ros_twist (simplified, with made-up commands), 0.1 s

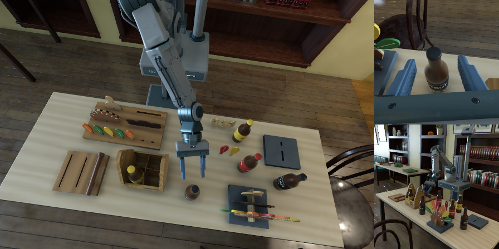R 698 173 221, 82 15 -55, 18 -98 1, 58. Base. Camera 838 116 887, -45 3 -89, -8 99 7

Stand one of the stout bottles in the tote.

twist: {linear: {x: 0.067, y: 0.025, z: -0.084}, angular: {x: 0.04, y: -0.07, z: 0.09}}
gripper: {position: 0.058}
cmd_vel: {linear: {x: 0.000, y: 0.000}, angular: {z: 0.00}}
